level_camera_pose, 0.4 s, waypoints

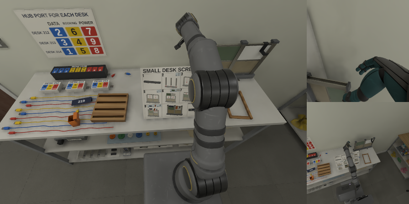R 220 351 647, 65 74 18, -13 -13 98, 60, tips 12 3 105, 18 76 106, 4 75 105. Base. Camera 694, 0 81 59, 100 0 0
R555588412565574518487487598060t500500500i500500500m500500500 B500500500

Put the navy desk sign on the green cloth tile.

B478628500
